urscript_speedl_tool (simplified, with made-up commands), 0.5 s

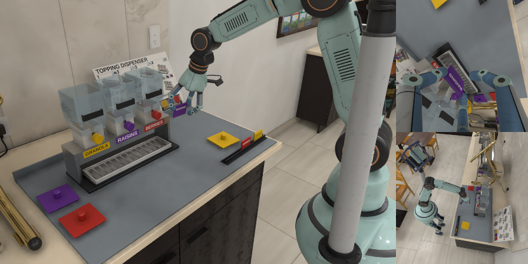R -39 454 989, -27 95 15, -25 8 -96, 54, tips 0 -40 147, 21 12 144, -34 22 147. Base. Camera 698, 1 49 87, 100 -1 0

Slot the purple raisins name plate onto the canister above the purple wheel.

speedl(in_tool([-0.258, 0.083, -0.054, -0.02, -0.15, 0.01]), a=5)
rq_move(185)
set_thumb([0.000, 0.000, 0.000])
set_index([0.000, 0.000, 0.000])
set_middle([0.000, 0.000, 0.000])
set_base([0.000, 0.000, 0.000])
